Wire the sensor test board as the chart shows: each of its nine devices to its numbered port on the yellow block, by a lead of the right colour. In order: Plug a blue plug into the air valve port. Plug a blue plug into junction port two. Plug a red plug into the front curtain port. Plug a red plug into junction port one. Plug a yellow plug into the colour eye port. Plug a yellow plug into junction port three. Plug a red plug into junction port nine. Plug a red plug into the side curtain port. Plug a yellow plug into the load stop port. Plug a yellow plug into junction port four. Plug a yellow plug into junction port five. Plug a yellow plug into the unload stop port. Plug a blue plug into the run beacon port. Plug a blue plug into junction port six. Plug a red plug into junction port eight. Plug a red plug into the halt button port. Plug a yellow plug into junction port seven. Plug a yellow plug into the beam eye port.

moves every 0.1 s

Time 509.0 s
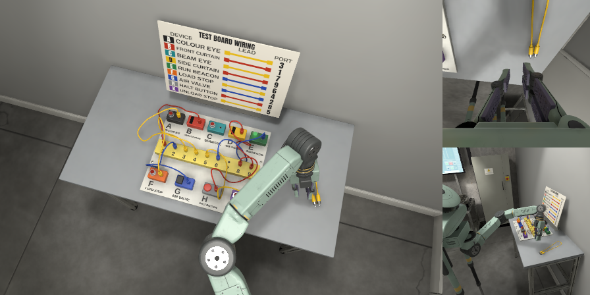C570 R568762308519591463598481506025e498725260

R537530507474508486500e553518524
R530529506481505489500e544523518
R521523504491502494500
R515517502497501497500
R507509502
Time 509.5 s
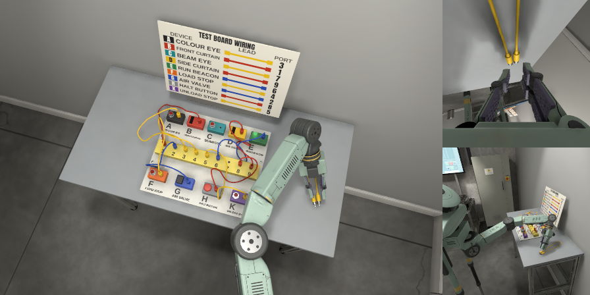C570 R581774310527575440595469504025e519735269

hold
R500501500
R500500500
R499500498
R496501487501500501500
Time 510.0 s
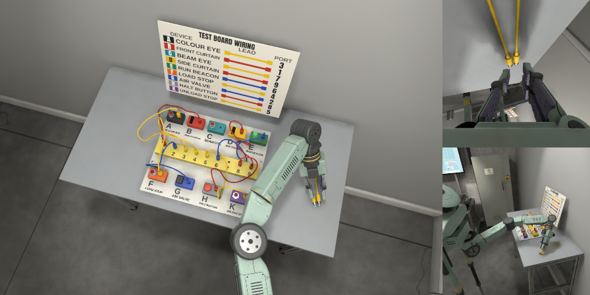C570 R581775309527576441595469504025e519735269

R492502474503500501500
R490505469
R491509470
R497514482
R502515495
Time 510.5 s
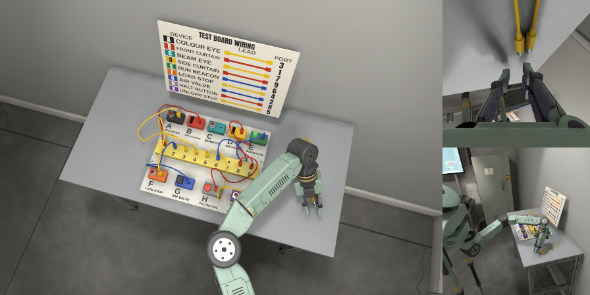C570 R578780296527578443595470504025e501735264

R503512501
R502507502
R501502502
R499500502
R494500502
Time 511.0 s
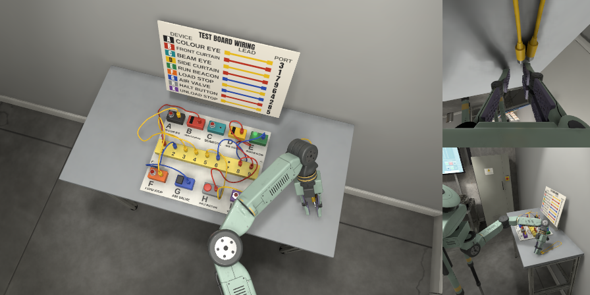C570 R578782297527577443595470504025e502737265

R489500501
R487500501
R488499502
R493494500
R499488500
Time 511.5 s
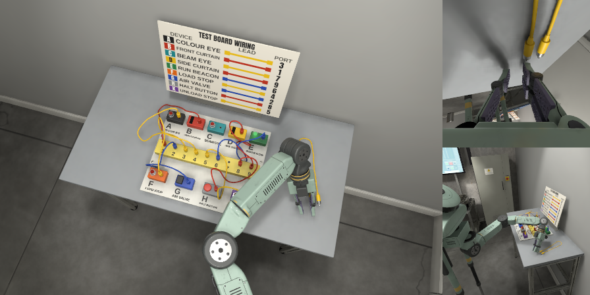C570 R573781298527577443595469504025e499736263

R508483510
R516481523
R520489528
R519497526
R511501515
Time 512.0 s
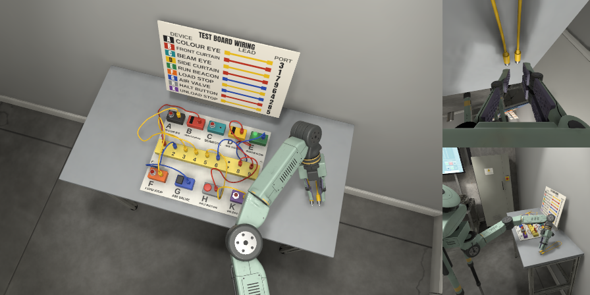C570 R581774309527577442595469504025e516734268

R504501505
hold
hold
hold
hold
R502505500501500500496
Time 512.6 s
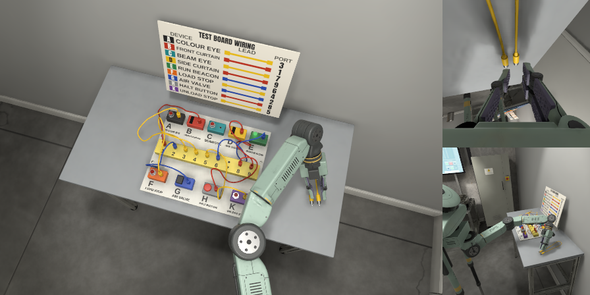C570 R582775310527577443595470504025e518735269

R504511501
R505515501
R505515501
R504513500
R502512500
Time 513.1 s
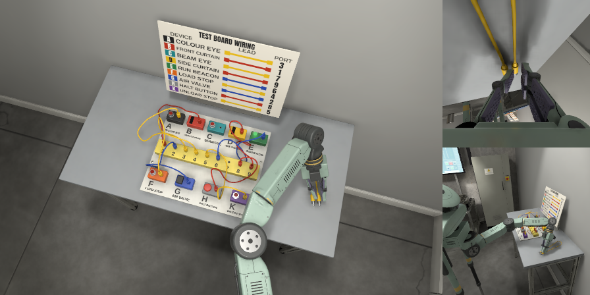C570 R584781310527578443595469503018e519738269

hold
R499505501
R500504500500500500487
hold
hold
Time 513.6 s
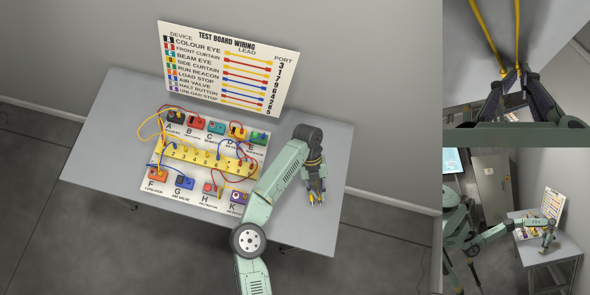C570 R584782310527578443595469503017e519738269

hold
R500505500
hold
R500507500500500501497
hold
